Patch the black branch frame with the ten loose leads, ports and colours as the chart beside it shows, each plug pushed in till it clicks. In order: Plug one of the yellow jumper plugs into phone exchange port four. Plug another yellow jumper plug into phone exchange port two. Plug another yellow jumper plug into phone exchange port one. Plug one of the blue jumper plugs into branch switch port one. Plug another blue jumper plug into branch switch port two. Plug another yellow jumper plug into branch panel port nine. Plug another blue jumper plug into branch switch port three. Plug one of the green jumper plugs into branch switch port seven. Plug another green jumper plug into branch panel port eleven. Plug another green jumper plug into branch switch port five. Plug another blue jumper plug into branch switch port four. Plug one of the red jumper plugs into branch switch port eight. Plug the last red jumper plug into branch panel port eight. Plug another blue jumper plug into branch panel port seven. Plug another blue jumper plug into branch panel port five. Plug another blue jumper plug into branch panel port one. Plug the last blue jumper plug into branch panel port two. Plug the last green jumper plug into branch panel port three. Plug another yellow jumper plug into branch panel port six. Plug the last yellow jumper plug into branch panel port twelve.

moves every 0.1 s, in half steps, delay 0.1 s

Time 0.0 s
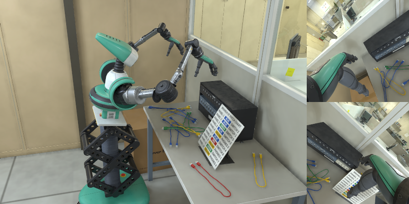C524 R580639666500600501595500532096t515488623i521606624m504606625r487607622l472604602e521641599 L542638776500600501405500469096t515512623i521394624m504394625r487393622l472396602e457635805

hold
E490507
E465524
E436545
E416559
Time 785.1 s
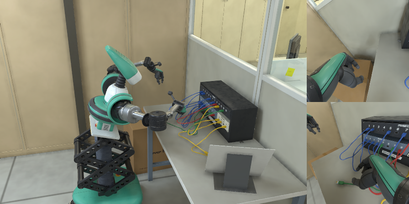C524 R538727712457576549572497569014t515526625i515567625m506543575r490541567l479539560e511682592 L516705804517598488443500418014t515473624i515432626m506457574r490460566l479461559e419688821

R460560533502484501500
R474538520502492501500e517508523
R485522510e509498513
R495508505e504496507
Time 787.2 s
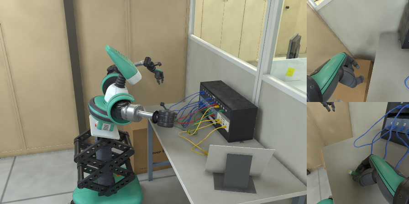C524 R524751725451577542561497579000t517536624i516559625m506543572r491541564l479539558e522686606 L516705804517598488443500418014t515473624i515432626m506457574r490460566l479461559e419687821

Ri504477490m500500497l501500497
Rt500523490m500500497r500500497
R500504500i503477490m500500497l500500498
R498498499m500500497r500501497l500500498
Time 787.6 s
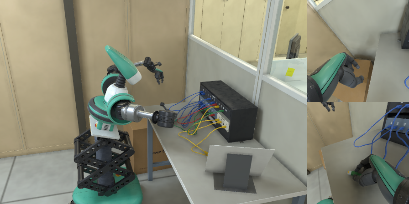C524 R524751724451576541561497579000t517537624i521559626m506543569r490540561l479539555e522686606 L516705804517598488443500418014t515473624i515432626m506457574r490460566l479461559e419687821

R498490499500502500500
R497476497500506500500t502522491m500500497r500501497l500501498
R495460495502510501500
R495440495502518501500e482468481
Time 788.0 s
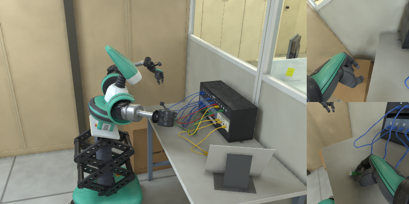C524 R523749724451576542563497578000t513537624i517559625m506544566r490541558l479540553e521683606 L516705804517598488443500418014t515473624i515432626m506457574r490460566l479461559e419687821

R497424495500526500500t506523491m500501498r499501499l500501499e477478469
R499406496498536499500e474484464
R502398494500544500500e475482470
R509392498500552500500e483474485
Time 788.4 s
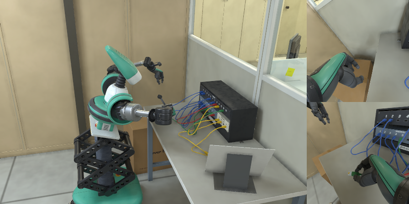C524 R523734723459576550575497566000t514537624i517559625m507544563r490542556l478541551e517678600 L516705804517598488443500418014t515473624i515432626m506457574r490460566l479461559e419688821

R516398500500560500500e495464505
R526414505500564500500e508458525
R533428509500564500500e516450548
R540446513500562500500e522448566
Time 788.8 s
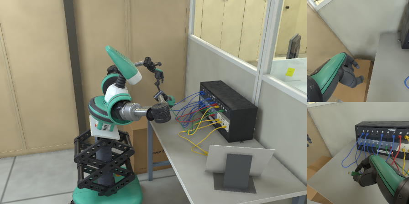C524 R527713723483576563595496530000t515537624i517559625m507545563r490542556l478541551e515672600 L516705804517598488443500418014t515473624i515432626m506457574r490460566l479461559e419688821

R545462516500564500500e524446581
R551476520500564500500
R556482521498564499500t506523491r500501499
R558486522498564499500
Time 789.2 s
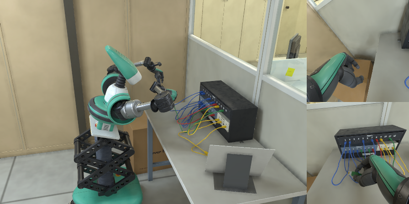C524 R537704726512575565599497486000t515537624i517559625m507545563r490542556l478541551e519662615 L516705804517598488443500418014t515473624i515432626m506457574r490460566l479461559e419688821

R558488524498564499500e510468608
R558488524500564500500e498466613
R558488524498564499500e493474612
R554488523498560499500
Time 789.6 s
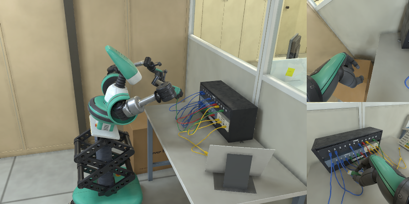C524 R550702731539576553583497444000t517537624i517559625m507545563r490543556l478541551e521655636 L516705804517598488443500418014t515473624i515432626m506457574r490460566l479461559e419687821

R548490521500554500500
R541490517500544500500
R532492513500534500500
R520494510500524500500
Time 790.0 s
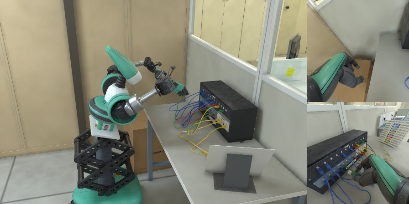C524 R561699734555576534556497417000t517536624i517559625m507545563r490543556l478541551e520654656 L516705804517598488443500418014t515473624i515432626m506457574r490460566l479461559e419688821

R513496506501516498500
R506498502
R502498501500502500500
hold
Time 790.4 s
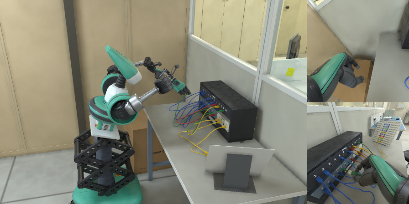C524 R564699736559576527545497411000t517536624i517559625m507545563r490543556l478541551e519656662 L516705804517598488443500418014t515473624i515432626m506457574r490460566l479461559e419688821

hold
hold
R501500496 B500500501
R503500490500502500500 B501501503
R503500480 B501502506
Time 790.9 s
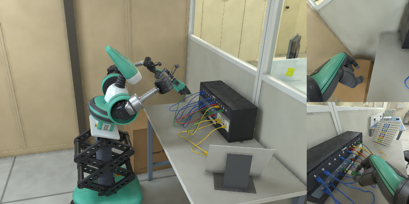C524 R565699736559576527545497411000t517536624i517559625m507545563r490543556l478541551e519656662 L516705804517598488443500418014t515473624i515432626m506457574r490460566l479461559e419688821

R503500474500504500500 B502504509
R503500466500506500500 B502505512
R506498458500506500500 B503506515
R508500452498508499500 B503507517
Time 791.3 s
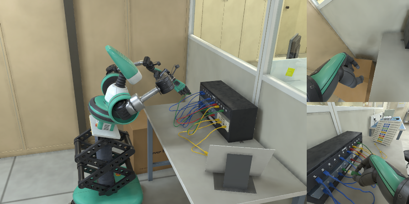C524 R565699735559576527544497410000t517536624i517559625m507545563r490543556l478541551e521655662 L513705808517598488445500417014t515473624i515432626m506457574r490460566l479461559e416688823

R506498445500508500500 B503508519
R506500441499508502500 B503508521
R507498437499510502500 B504509522
R509500433500510500500 B505509523
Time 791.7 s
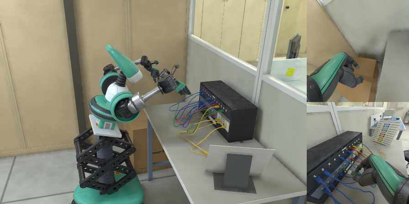C524 R564699735559576527545497411000t518536624i517559625m507545563r490543556l478541551e524654662 L507705816518598489449500414014t515473624i515432626m506457574r490460566l479461559e409688826

R510500433500510500500 B504510524
R511500433500510500500 B504510524
R508498434498510499500 B504510524
R508498436498510499500 B504509523
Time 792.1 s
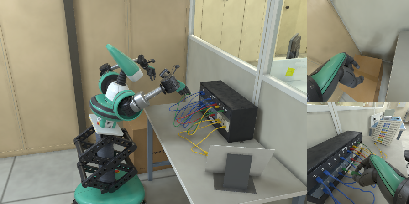C524 R565699735559576527545497411000t518536624i517559625m507545563r490543556l478541551e528654662 L499705826519598490455500411014t515473624i515432626m506457574r490460566l479461559e401688829

R509500438499510502500 B504508522
R507500444499508502500t502523491l500501500 B504508520
R507500450500508500500 B503507518
R507500456500506500500 B503506516
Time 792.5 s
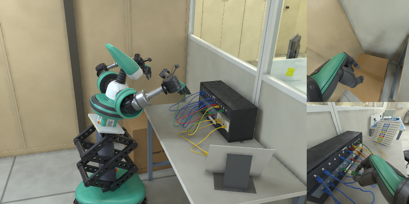C524 R565699736559576527545497411000t517536624i517559625m507545563r490543556l478542551e532655663 L491705835519598491461500408014t515473624i515432626m506457574r490460566l479461559e392688831

R504500463500506500500 B503505514
R505500471e496496477 B502504510
R504500480499504502500 B501503507
R501498487 B501502505
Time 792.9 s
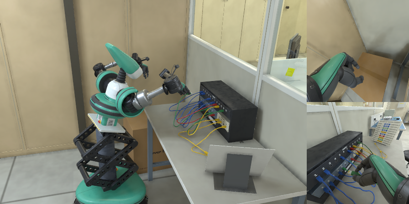C524 R565699736559576527545497411000t517536624i517559625m507545563r490543556l478542551e533655663 L485705840520598492465500406014t515473624i515432626m506457574r490460566l479461559e387688833

hold
hold
hold
hold
